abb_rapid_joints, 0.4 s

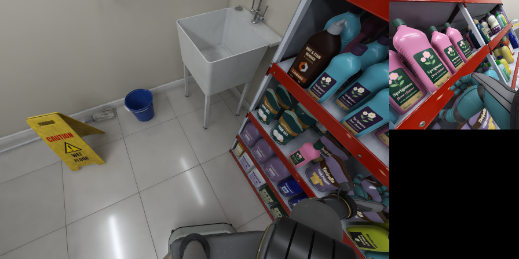R joints -98 35 -52 132 50 -46 84, 462 284 1049, 69 70 -17, 71 -70 1, 44, tips 13 11 104, 20 68 105, 5 68 105. Torso joints 585. Base. Head 85 60. Camera -55 226 1541, 4 50 -87, 100 -9 0
MoveAbsJ [-98.5,35.3,-51.7,131.6,50.4,-46.4,83.9], vmax, fine, tool0;
g_MoveTo 44.5;
Set_thumb [13.3,10.7,104.5];
Set_index [19.9,67.8,105.3];
Set_middle [5.5,67.9,105.1];
Set_torso [585.4];
Set_base [0.0,0.0,0.0];
Set_head [85.0,59.9];

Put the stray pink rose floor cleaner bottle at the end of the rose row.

MoveAbsJ [-94.8,52.9,-40.2,117.9,58.9,-44.9,85.2], vmax, fine, tool0;
g_MoveTo 44.8;
Set_thumb [13.5,11.0,104.4];
Set_index [19.9,67.9,105.3];
Set_middle [5.5,67.8,105.0];
Set_base [-0.2,0.1,0.0];
